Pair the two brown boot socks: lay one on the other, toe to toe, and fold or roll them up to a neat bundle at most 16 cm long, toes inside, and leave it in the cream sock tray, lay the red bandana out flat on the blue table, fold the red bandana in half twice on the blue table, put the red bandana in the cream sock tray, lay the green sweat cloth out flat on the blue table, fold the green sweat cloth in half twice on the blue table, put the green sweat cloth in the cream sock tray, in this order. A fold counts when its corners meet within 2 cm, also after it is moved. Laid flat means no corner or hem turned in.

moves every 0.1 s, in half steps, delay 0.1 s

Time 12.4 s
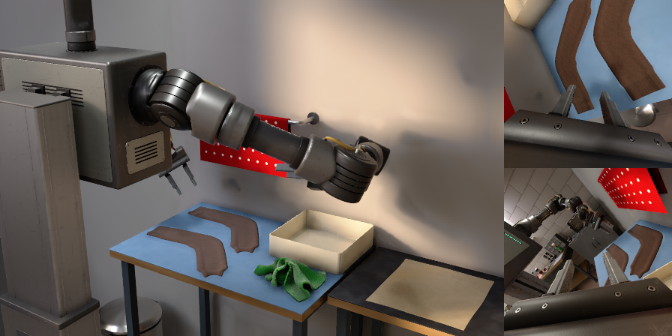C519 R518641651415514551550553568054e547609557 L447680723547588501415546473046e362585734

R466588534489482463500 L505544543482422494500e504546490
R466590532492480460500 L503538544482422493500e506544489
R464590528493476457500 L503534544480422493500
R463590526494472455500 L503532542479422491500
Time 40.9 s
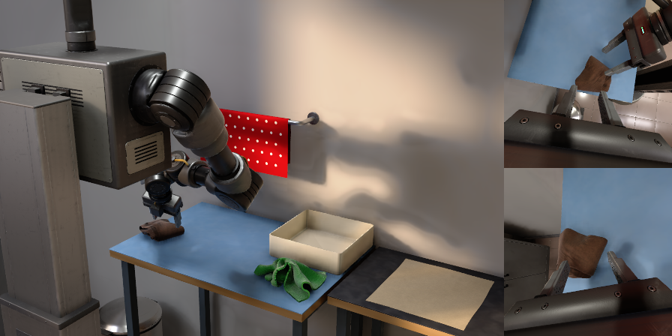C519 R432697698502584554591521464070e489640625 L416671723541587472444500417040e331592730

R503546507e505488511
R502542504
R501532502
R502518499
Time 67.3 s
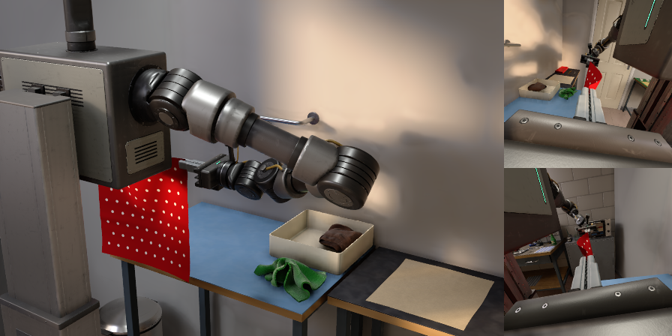C519 R453625628417498556556491582002e544604538 L393626669584501446446509416002e281583701

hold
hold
R500518500495502498500e503498503 L500518500500498504500
R500540500488506496500 L500538500500494511500
R503564503480512493500 L504562505500490520500
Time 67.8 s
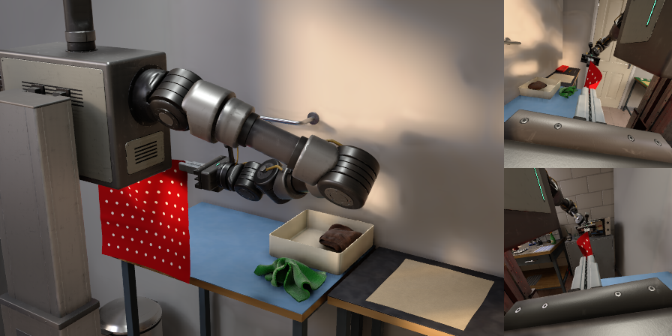C519 R453628628418500557557492582002e545604538 L393628669585503447447508416002e281583701

R508580510473516492500 L508578510496488526500
R520584526467518494500 L518582527492486532500
R532580545462518497500 L531578548489484535500
R544570564459518500500 L545570566485482537500e537528530
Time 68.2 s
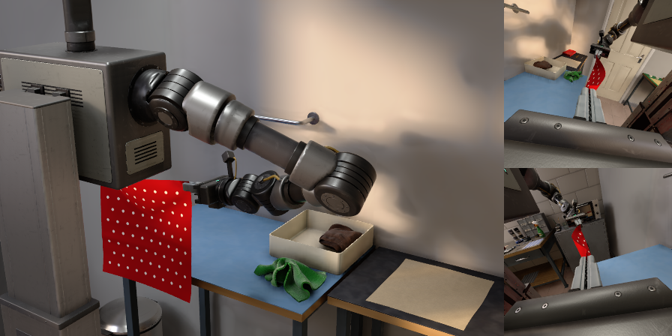C519 R455644631425516564566506575002e543608539 L396644672587518454454495411002e284588703

R553564575458518503500 L551564574481482536500
R555558579458518504500 L553556580480484535500
R555554579461520505500e509508563 L553554580479484533500
R554552577466520506500 L555552579480484530500
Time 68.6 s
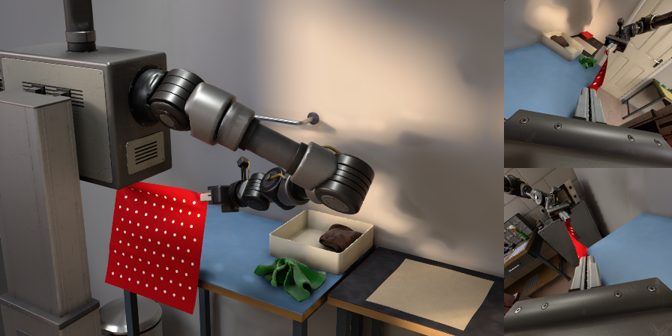C519 R466657647433534566574528561002e544612549 L406657688586534461469472409002e293595710

R557552578466518506500 L555552579481484527500
R557550580468518507500 L555550579480486526500
R558548582469518509500 L555548583480486524500
R555548579471518508500 L554546582481486523500
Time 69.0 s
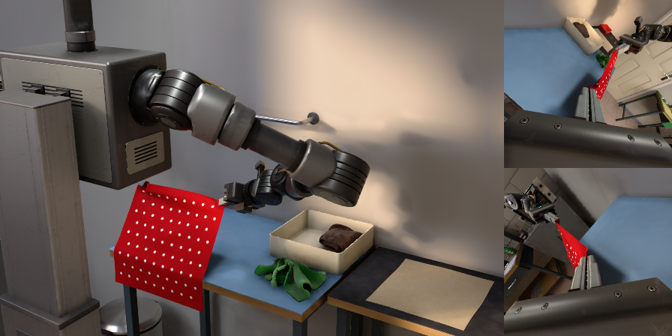C519 R478668664439546565579545542002e545614563 L418668705582544464486454412002e306601717

R555546579473518507500e495504576 L553546580481486523500e580518529
R553544575473516507500 L552544578483486520500e584514530
R554544573474516505500 L551544576484488520500
R551542570476514504500 L548544573487488521500
